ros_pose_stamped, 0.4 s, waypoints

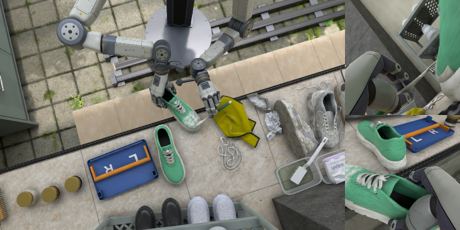R 545 -30 41, 28 42 -86, 83 -55 0, 57, tips 15 12 124, 21 85 126, 4 85 125, -13 83 121, -27 83 109. L 605 156 59, 86 41 -30, -34 1 -94, 6, tips 16 -34 124, 24 -56 125, 6 -53 123, -10 -43 56, -22 -42 51. Base. Camera 752 -11 1066, -13 0 -99, -5 100 0
right_pose: {position: {x: 0.5451, y: -0.0296, z: 0.0405}, orientation: {x: -0.850, y: -0.457, z: -0.230, w: 0.124}}
right_gripper: {position: 0.0573}
right_thumb: {thumb_x: 0.0151, thumb_y: 0.0124, thumb_z: 0.1244}
right_index: {index_x: 0.0207, index_y: 0.0849, index_z: 0.1257}
right_middle: {middle_x: 0.0041, middle_y: 0.0846, middle_z: 0.1254}
right_ring: {ring_x: -0.0127, ring_y: 0.0827, ring_z: 0.1207}
right_little: {little_x: -0.0270, little_y: 0.0826, little_z: 0.1091}
left_pose: {position: {x: 0.6054, y: 0.1563, z: 0.0595}, orientation: {x: -0.646, y: 0.484, z: -0.274, w: 0.522}}
left_gripper: {position: 0.0058}
left_thumb: {thumb_x: 0.0160, thumb_y: -0.0337, thumb_z: 0.1244}
left_index: {index_x: 0.0244, index_y: -0.0557, index_z: 0.1255}
left_middle: {middle_x: 0.0063, middle_y: -0.0534, middle_z: 0.1232}
left_ring: {ring_x: -0.0099, ring_y: -0.0430, ring_z: 0.0562}
left_little: {little_x: -0.0220, little_y: -0.0421, little_z: 0.0509}
base: {forward: 0.0000, left: 0.0000, turn_left: 0.000}

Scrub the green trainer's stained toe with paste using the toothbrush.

right_pose: {position: {x: 0.5448, y: -0.0291, z: 0.0406}, orientation: {x: -0.850, y: -0.459, z: -0.228, w: 0.123}}
right_gripper: {position: 0.0424}
right_thumb: {thumb_x: 0.0161, thumb_y: 0.0404, thumb_z: 0.1188}
right_index: {index_x: 0.0209, index_y: 0.0707, index_z: 0.1248}
right_middle: {middle_x: 0.0047, middle_y: 0.0765, middle_z: 0.1244}
right_ring: {ring_x: -0.0124, ring_y: 0.0778, ring_z: 0.1198}
right_little: {little_x: -0.0271, little_y: 0.0825, little_z: 0.1091}
left_pose: {position: {x: 0.6195, y: 0.1420, z: 0.0663}, orientation: {x: -0.597, y: 0.577, z: -0.185, w: 0.526}}
left_gripper: {position: 0.0000}
left_thumb: {thumb_x: 0.0162, thumb_y: -0.0455, thumb_z: 0.1210}
left_index: {index_x: 0.0224, index_y: -0.0485, index_z: 0.1232}
left_middle: {middle_x: 0.0060, middle_y: -0.0498, middle_z: 0.1215}
left_ring: {ring_x: -0.0101, ring_y: -0.0431, ring_z: 0.0562}
left_little: {little_x: -0.0217, little_y: -0.0422, little_z: 0.0509}
